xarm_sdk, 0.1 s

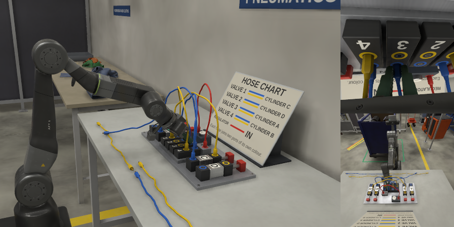R 623 -33 71, 69 13 -71, -17 99 1, 14. Base. Camera 69 -1106 551, 39 87 -30, 92 -40 2
arm.set_servo_cartesian([623.3, -33.4, 71.4, 179.3, 44.5, -170.6])
arm.set_gripper_position(105)
base.move(0.0, 0.0, 0.0)

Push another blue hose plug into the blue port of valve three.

arm.set_servo_cartesian([623.4, -34.2, 72.7, 178.8, 44.8, -171.0])
arm.set_gripper_position(213)
base.move(0.1, 0.0, 0.0)
